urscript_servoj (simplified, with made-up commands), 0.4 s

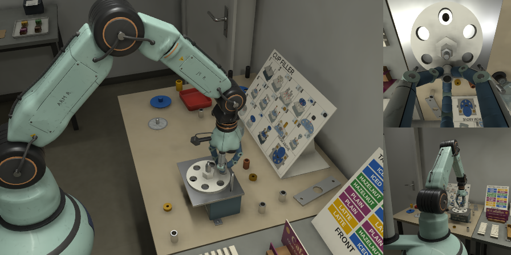R joints 19 34 98 3 43 -57, 482 -171 940, -2 1 -100, 81 58 -1, 16, tips 0 -15 146, 14 8 146, -14 8 146. Torso joints 308. Base. Camera -90 -744 1727, 49 61 -62, 78 -63 -2
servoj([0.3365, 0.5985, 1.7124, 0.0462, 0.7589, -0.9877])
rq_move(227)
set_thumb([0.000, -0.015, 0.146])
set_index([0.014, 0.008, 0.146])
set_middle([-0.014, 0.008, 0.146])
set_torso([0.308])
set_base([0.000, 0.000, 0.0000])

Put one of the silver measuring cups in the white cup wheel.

servoj([0.3363, 0.6170, 1.7150, 0.0474, 0.7364, -0.9889])
rq_move(253)
set_thumb([0.000, -0.003, 0.140])
set_index([-0.001, -0.002, 0.137])
set_middle([0.001, -0.001, 0.137])
